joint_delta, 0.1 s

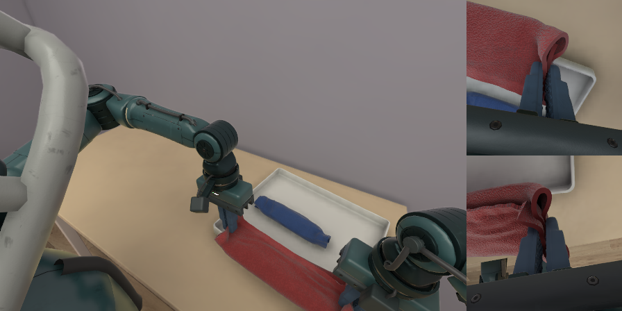R joints 132 65 -125 120 -68 79 49, 377 -257 139, 1 14 -99, 0 -99 -14, 6. L joints 105 22 -93 107 105 -80 84, 379 -3 141, -1 -16 -99, 1 99 -16, 6. Torso joints 278. Base. Camera 133 -185 548, 66 48 -58, 59 -81 1

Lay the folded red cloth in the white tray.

R469467501465495475501494 L481502493462488498449495 B500500500
